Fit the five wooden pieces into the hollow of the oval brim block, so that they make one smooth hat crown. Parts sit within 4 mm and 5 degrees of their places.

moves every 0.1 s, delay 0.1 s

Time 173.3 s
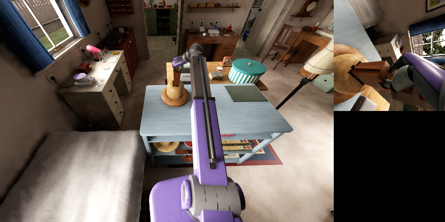C549 R515623458505585553400505502000t515534622i516562622m507532570r492528564l483531557e538583411 E488549

hold
hold
R498500501
hold
hold
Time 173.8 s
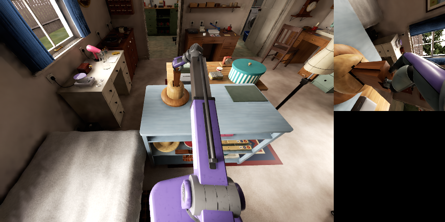C549 R515623458505585553400505502000t515534622i516562622m507532570r492528564l483531557e538583411 E488549

hold
hold
hold
R498501501
R498503501
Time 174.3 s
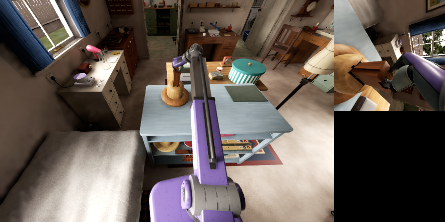C549 R515623458505585553400505502000t515534622i516562622m507532570r492528564l483531557e538583411 E488549

R498505500
R499506500501499500500
R499505500
R499505501500500500500
R498505501
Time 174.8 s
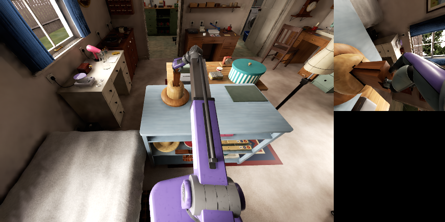C549 R515626458505585553400505501000t515534622i516562622m507532570r492528564l483531557e538586410 E488549

R498505500
R499504500
hold
hold
hold
R498511500t500514495
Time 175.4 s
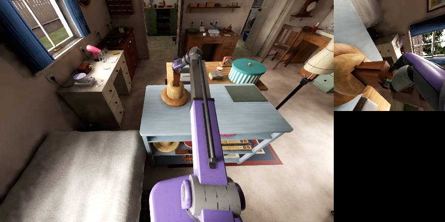C549 R515627458505585553400505502000t515534622i516562622m507532570r492528564l483531557e538587410 E488549

R498522500
R499528501
R499527501
R499526500
R499524500
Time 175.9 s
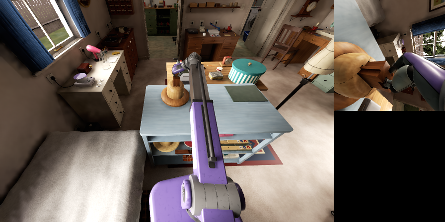C549 R515638458505585553400505502000t515534622i516562622m507532570r492528564l483531557e538598410 E488549

R499522500
R499522501
R498520501
R498519500
R499514500
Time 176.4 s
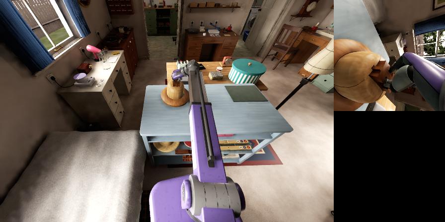C549 R515651458505585553400505502000t515534622i516562622m507532570r492528564l483531557e538607410 E488549

R499509500
R499507501
R499505501
R499503501
hold
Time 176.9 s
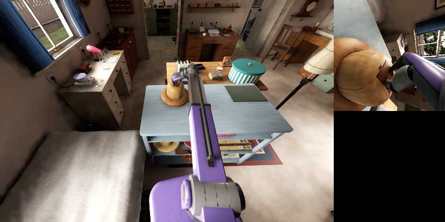C549 R515654458505585553400505502000t515534622i516562622m507532570r492528564l483531557e538610410 E488549

hold
Rt500507498i501493499r500500499
Rt501500500i500501500r500500499
Rt500499500r499500500
Rr499500500
Rt500499500i500501500r500500499
Rr500500499
Rt500497499i499503500
Ri499504500
hold
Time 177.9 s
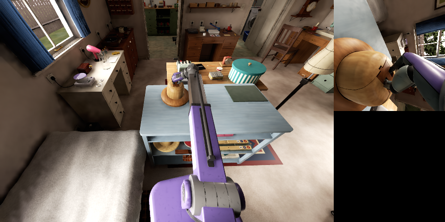C549 R515654458505585553400505502003t515531622i515565623m507532570r492528565l483531557e538610410 E488549

hold
R499496498t500498501i500499500
R499485494i500498500
R499474487m500500501r500500501l500500501
R500467478m500500503r500501505l500500502
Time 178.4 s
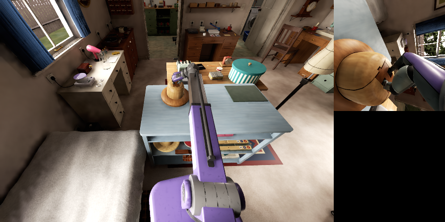C549 R515650457505585553400505502006t514528622i515566623m507532570r492528565l483531557e538605407 E488549

R501463470i500501500m500502511r500501506l500500509
R502462467t501500500m500502508l500499508
R502465469m500501505r499501504l499501509
R501469472m500501506r499501503
R500478480m499502507r499501503l500502505
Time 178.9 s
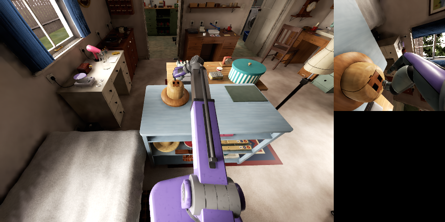C549 R516631441505584553400505502007t515528622i515567623m507534579r492530573l482531566e539590392 E488549

R500490492r500501503l501501502
R500498499r500501503l501501502
Rm500501502l500501502
Rm500501501
R498501501
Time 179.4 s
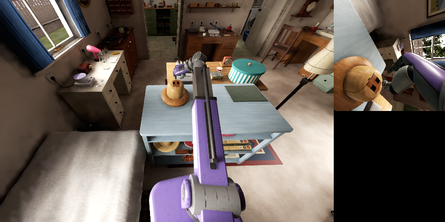C549 R517626437505585553400505502008t515528622i515567623m506536586r491531578l482532570e539587390 E488549

hold
hold
hold
hold
hold
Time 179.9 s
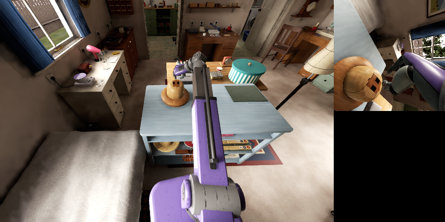C549 R517626437505585553400505502008t515528622i515567623m506536587r491532578l481533570e539587390 E488549

hold
hold
hold
hold
hold
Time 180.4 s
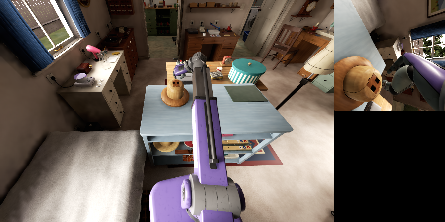C549 R517626437505585553400505502008t515528622i515567623m506536587r491532578l481533570e539587390 E488549

done
